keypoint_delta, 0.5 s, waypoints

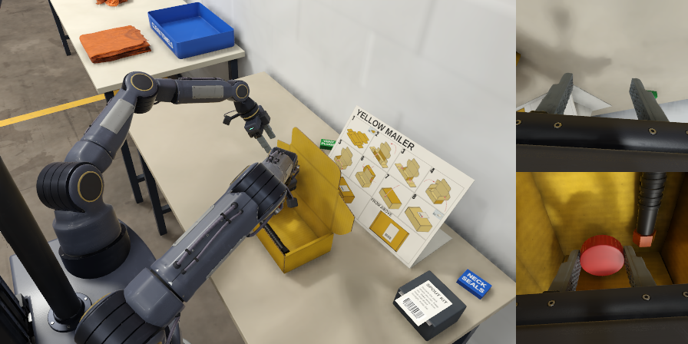R 46 920 878, -7 96 25, -87 6 -49, 51. L 39 869 1119, 50 86 -8, 16 0 99, 70. Base. Camera 972, 0 67 74, 100 0 0

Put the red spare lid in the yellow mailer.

R503532502493499496508499504 L500500500 B500500500
